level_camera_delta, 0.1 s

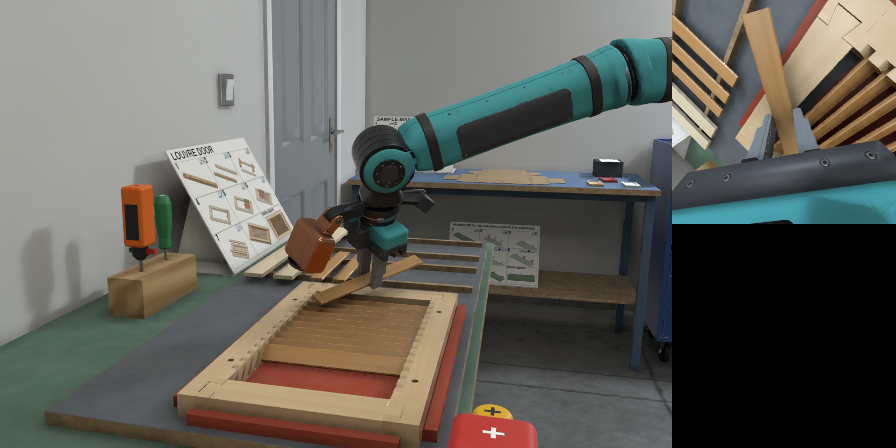R 58 305 1063, -6 92 39, 57 35 -75, 25. Camera 387, 0 20 98, 100 0 0

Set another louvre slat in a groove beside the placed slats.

R484499439512523506475
